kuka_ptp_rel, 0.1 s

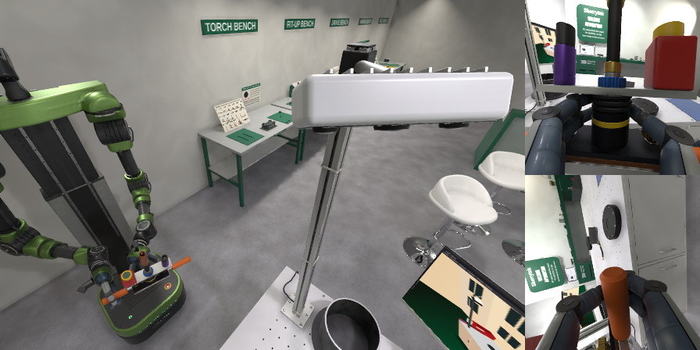R joints -34 -18 105 -113 -44 -71, 528 -107 977, 89 -12 -44, -44 5 -90, 0, tips 0 2 139, 12 2 143, -12 1 143. L joints -20 -17 108 83 -27 9, 548 28 1023, 99 -13 -6, -13 -99 1, 39, tips 0 27 144, 12 -32 147, -12 -28 147. Torso joints 696. Base. Camera 1190 -33 1866, -52 61 -59, 76 66 1

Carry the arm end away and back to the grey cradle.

R: PTP_REL {A1 -0.03, A2 -0.06, A3 0.07, A4 0.03, A5 -0.02, A6 -0.04}
L: GRIP(24.3)
